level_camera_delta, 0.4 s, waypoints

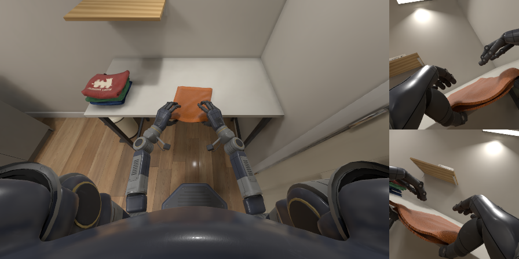R 38 549 414, -51 52 68, -17 -84 51, 84, tips 15 -3 124, 21 96 127, 4 97 125, -12 100 122, -27 93 108. L -92 555 420, 51 52 68, -17 84 -52, 66, tips 15 -6 124, 21 -86 125, 4 -87 125, -13 -88 121, -28 -90 109. Base. Head 0 60. Camera 584, 0 87 50, 100 0 0

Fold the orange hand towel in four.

R500505497500500500489t500510500i501508497m500491500r500492500l499493502 L499506497500500500486t500492500i500509500m500508500r500508500l500508501 E500499
